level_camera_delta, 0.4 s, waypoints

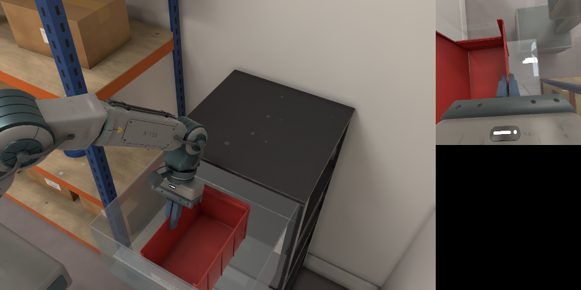R -105 754 517, -19 91 -37, -86 3 51, 3. Camera 876, 1 69 72, 100 -1 0

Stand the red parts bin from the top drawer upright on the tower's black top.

R501351499499500499497
